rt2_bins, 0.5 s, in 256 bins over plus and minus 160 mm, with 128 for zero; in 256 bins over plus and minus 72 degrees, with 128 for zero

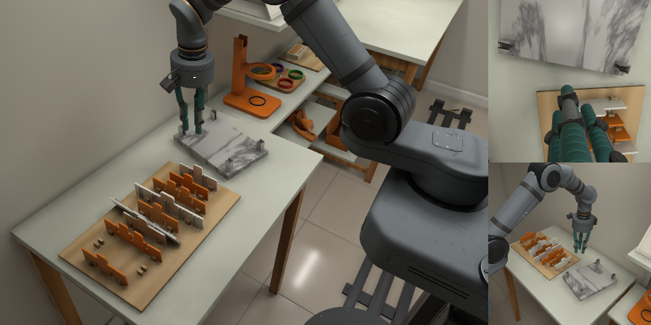R 645 2 940, 0 0 -100, -74 -67 0, 26. Camera 139 644 1535, 36 -66 -66, -85 -53 7

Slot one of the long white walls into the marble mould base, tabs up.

0 121 175 128 129 128 203 199
